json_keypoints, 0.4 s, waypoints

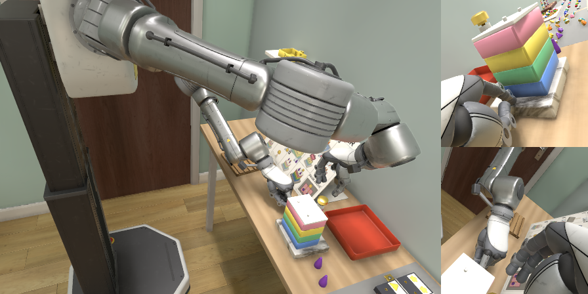R 587 -395 1019, 1 0 -100, -3 100 0, 39, tips 14 23 134, 25 79 135, 7 78 135, -11 43 71. L 536 -273 816, -1 -27 -96, -59 78 -21, 0, tips 27 -85 102, 31 -119 131, 5 -44 71, -11 -41 63. Base. Camera 82 -842 1550, 30 76 -58, 94 -33 6
{"right": {"points": [586.1, -395.1, 1138.8, 588.2, -424.5, 1018.7, 586.3, -365.1, 1018.9], "thumb": [14.0, 23.0, 134.2], "index": [25.4, 78.9, 135.5], "middle": [6.7, 78.4, 135.3], "ring": [-10.9, 43.4, 71.4]}, "left": {"points": [536.9, -241.3, 931.9, 530.2, -265.6, 814.2, 542.0, -281.2, 818.4], "thumb": [27.2, -85.2, 102.0], "index": [31.4, -118.7, 131.3], "middle": [5.4, -43.8, 70.5], "ring": [-10.6, -41.1, 63.5]}, "base": [0.0, 0.0, 0.000]}

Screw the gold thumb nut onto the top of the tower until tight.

{"right": {"points": [587.7, -395.1, 1138.0, 610.4, -415.3, 1018.1, 566.0, -375.1, 1017.9], "thumb": [13.6, 23.2, 134.3], "index": [25.3, 79.0, 135.2], "middle": [6.7, 78.2, 135.4], "ring": [-10.9, 43.1, 71.7]}, "left": {"points": [537.5, -242.2, 927.2, 529.2, -263.7, 809.0, 541.1, -279.3, 812.7], "thumb": [27.2, -86.3, 103.2], "index": [29.4, -107.8, 134.9], "middle": [5.8, -43.5, 70.0], "ring": [-10.5, -41.1, 63.4]}, "base": [0.3, -0.3, 0.000]}
